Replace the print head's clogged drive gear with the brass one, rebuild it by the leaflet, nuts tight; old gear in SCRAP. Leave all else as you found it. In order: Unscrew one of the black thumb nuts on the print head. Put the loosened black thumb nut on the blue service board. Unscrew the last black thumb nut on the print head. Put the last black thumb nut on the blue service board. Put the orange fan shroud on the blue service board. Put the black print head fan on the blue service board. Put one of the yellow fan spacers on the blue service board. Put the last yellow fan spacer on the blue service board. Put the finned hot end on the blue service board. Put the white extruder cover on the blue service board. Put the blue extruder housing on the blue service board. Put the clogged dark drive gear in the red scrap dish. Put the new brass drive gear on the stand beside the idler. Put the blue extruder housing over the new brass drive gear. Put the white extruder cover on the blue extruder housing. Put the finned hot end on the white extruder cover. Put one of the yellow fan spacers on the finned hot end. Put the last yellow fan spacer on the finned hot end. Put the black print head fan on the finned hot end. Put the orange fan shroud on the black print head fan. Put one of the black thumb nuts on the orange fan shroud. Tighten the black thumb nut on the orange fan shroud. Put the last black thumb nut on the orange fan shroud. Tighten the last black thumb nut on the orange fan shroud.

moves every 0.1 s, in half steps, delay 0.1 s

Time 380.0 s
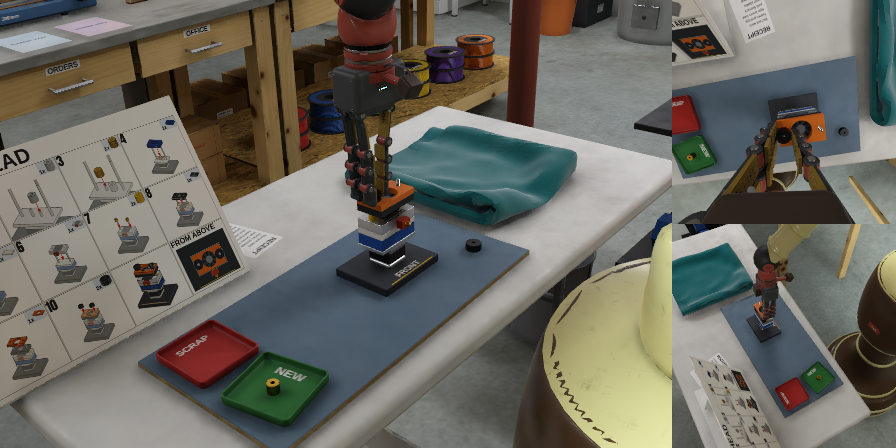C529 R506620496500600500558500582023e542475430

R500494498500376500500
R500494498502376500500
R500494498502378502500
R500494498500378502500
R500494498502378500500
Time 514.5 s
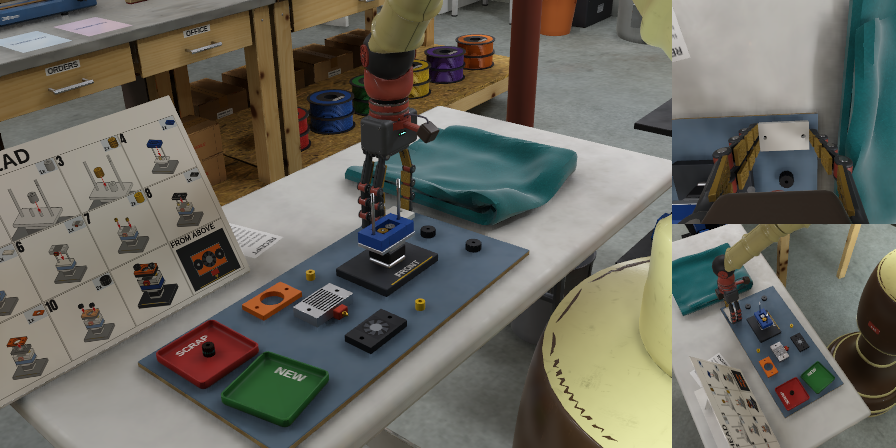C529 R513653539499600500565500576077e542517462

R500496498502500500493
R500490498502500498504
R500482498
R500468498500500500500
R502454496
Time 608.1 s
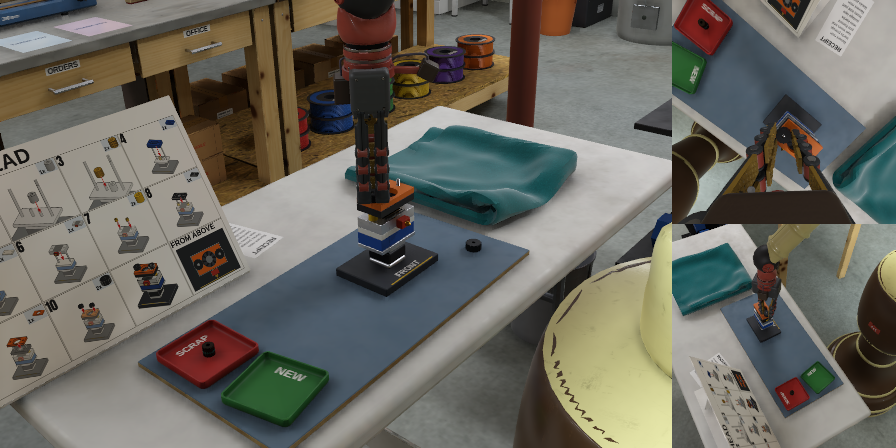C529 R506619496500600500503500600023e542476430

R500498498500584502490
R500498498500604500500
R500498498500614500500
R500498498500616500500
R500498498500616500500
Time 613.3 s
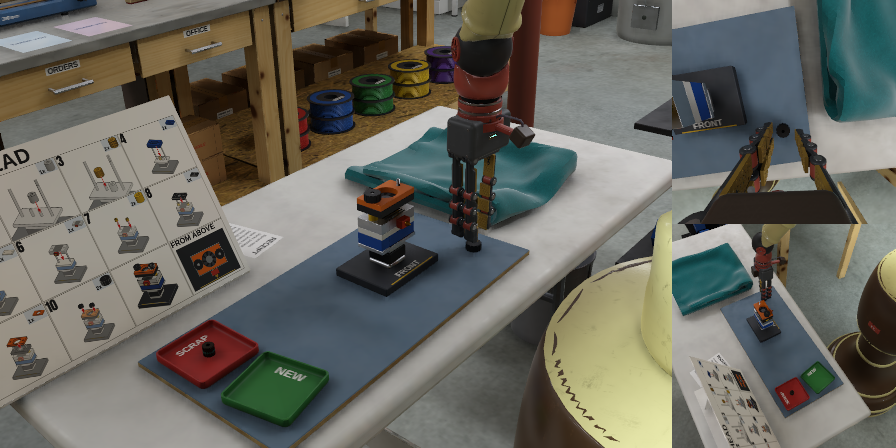C529 R546646514499600500573500568035e559494450

hold
R500506498
R498516498
R498524496
R500524498
R502518498
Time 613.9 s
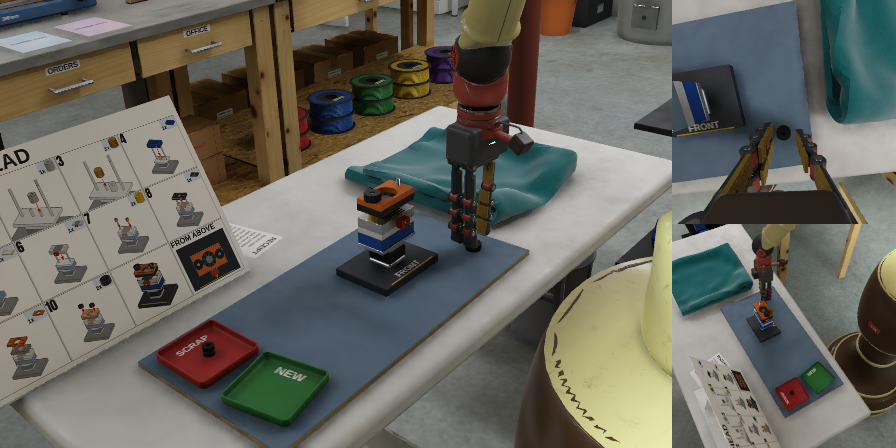C529 R545650514499600500573500568035e559497452

R500508498
hold
R500498498
hold
hold
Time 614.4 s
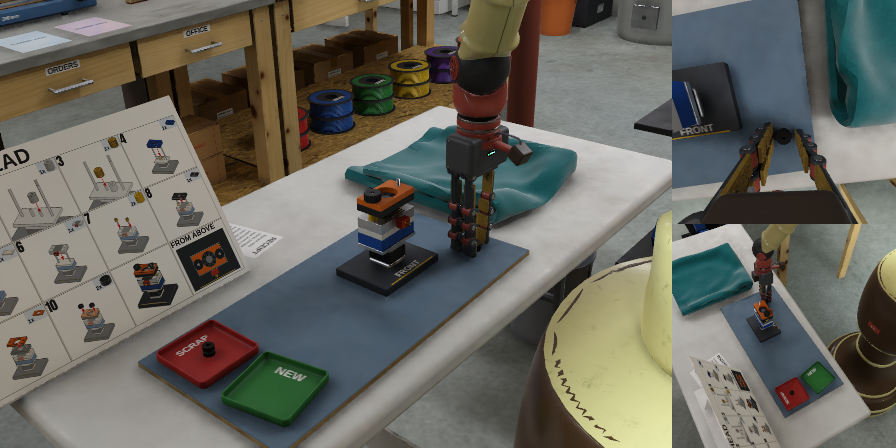C529 R545653514499600500573500568035e559499453

R500496498502500500484
hold
hold
hold
hold
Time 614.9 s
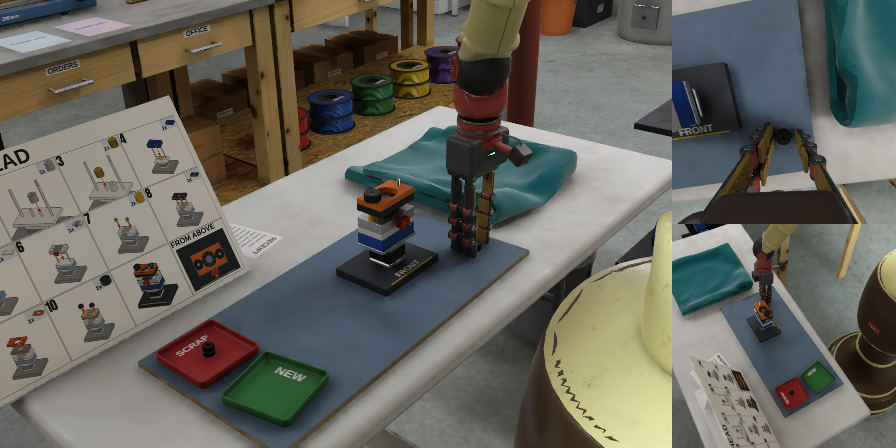C529 R545653514499600501573500568030e559498453

hold
hold
hold
R500494498500500500494
R500490498
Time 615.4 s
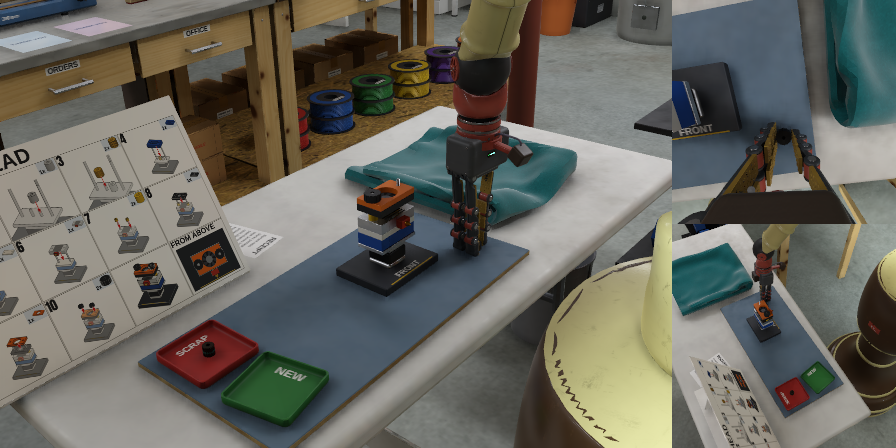C529 R545652514499600501573500568023e559498453

R500482498
R502470496
R500456496500494500500
R498434496500464500500
R494418496500430498500
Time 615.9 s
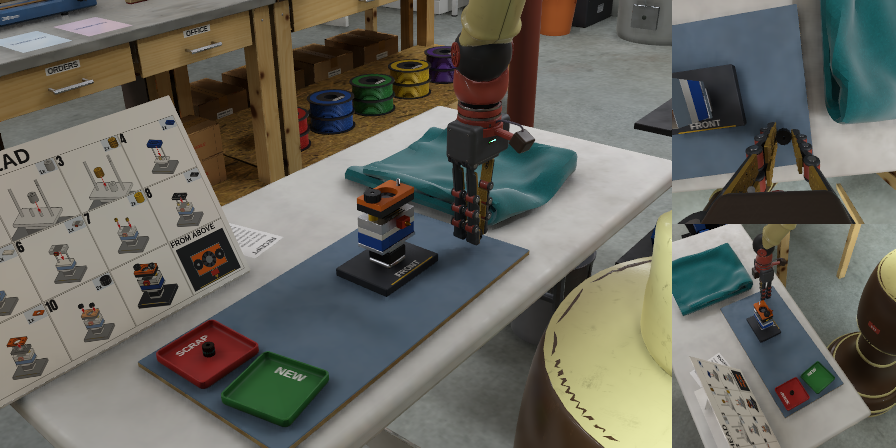C529 R545644514499600501566500575023e559492449

R488414495500408498500
R482422493498398498500
R474428492498394500500
R469434490500394500500
R463442488500394500500
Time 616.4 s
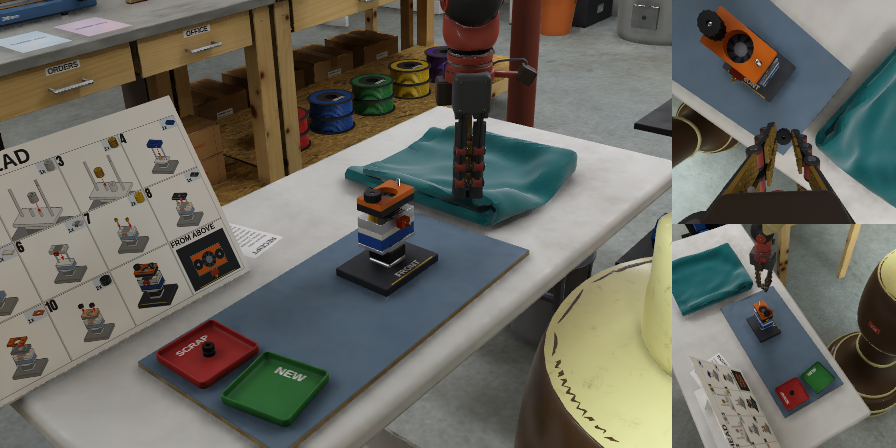C529 R540625513500600501482499598023e558480440

R457446487500394500500
R449454487500394500500
R443460484500396500500
R439472482500400500500
R439480482500408500500
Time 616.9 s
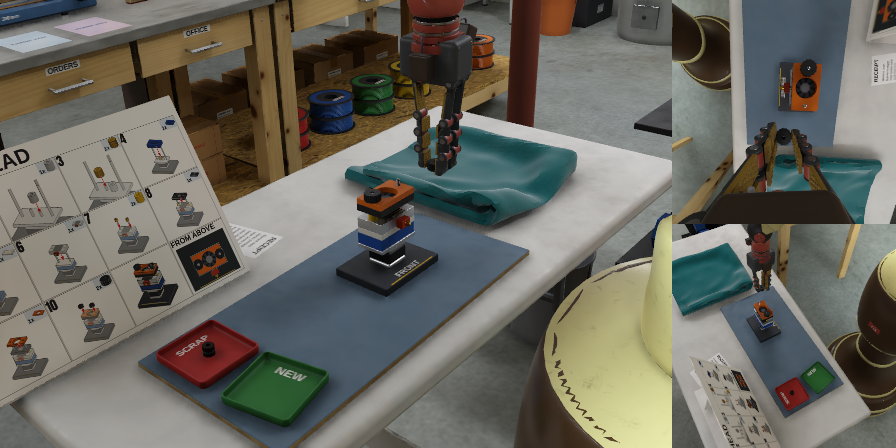C529 R526614509500600501410500543023e553475434

R443494484500424502500
R453502487500442502500
R469508490500462502500
R484508493500478500500
R494504494500490500500
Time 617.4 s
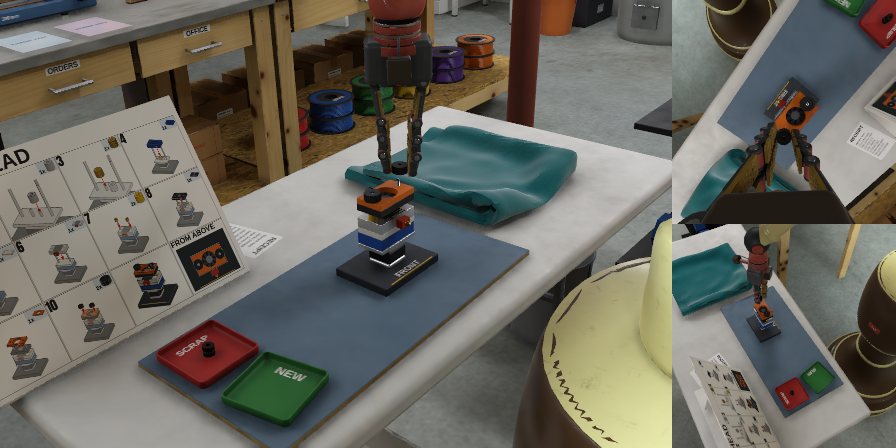C529 R516615507500600501400500497023e547477434

hold
hold
hold
R502500498
R502502498
R500504498
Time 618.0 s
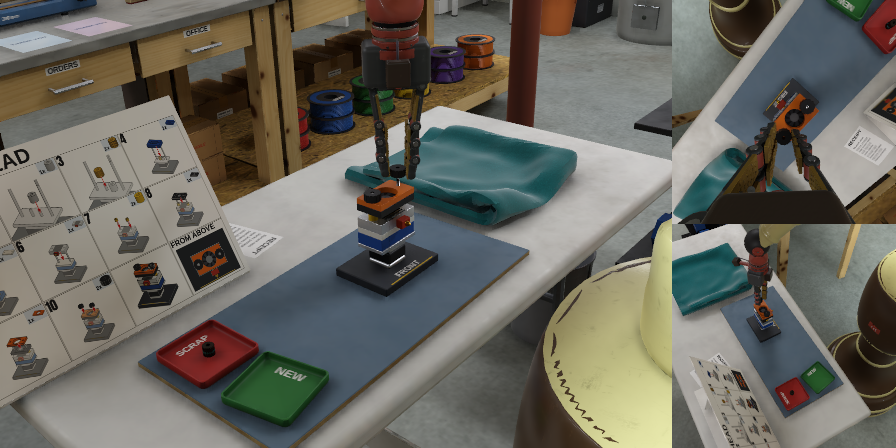C529 R516616507500600501400500496023e547477434

R500504498
R500504496
R500504496
hold
hold
